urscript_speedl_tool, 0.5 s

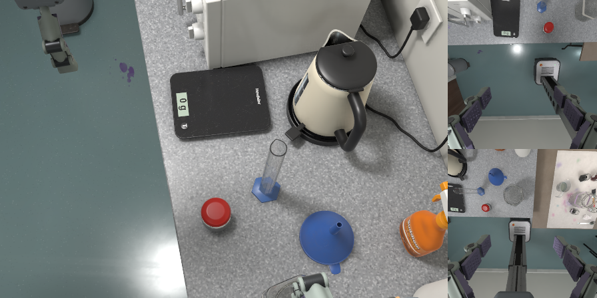R 93 500 -17, 0 100 0, 21 0 -98, 106. L -203 559 383, 0 100 0, 21 0 -98, 106. Camera 1060, 1 93 36, 100 -1 0

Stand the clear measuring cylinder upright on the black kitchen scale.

speedl(in_tool([-0.001, 0.000, 0.037, 0.00, 0.00, 0.00]), a=5) # right
rq_move(0) # right
speedl(in_tool([0.000, 0.000, 0.044, 0.00, 0.00, 0.00]), a=5) # left
rq_move(0) # left
